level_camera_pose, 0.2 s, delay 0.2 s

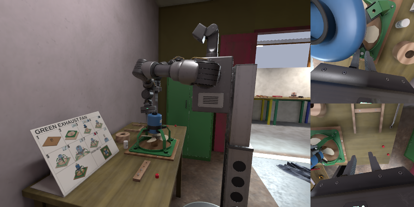R 12 158 1326, 0 100 0, 8 0 100, 36. L -41 297 1077, 8 99 -14, -96 11 25, 16. Base. Camera 459, 0 14 99, 100 0 0
R503539582500600500508500600036 L490574519508599486404511525016 B500500500

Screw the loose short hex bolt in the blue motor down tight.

L490575519508599487423498437016
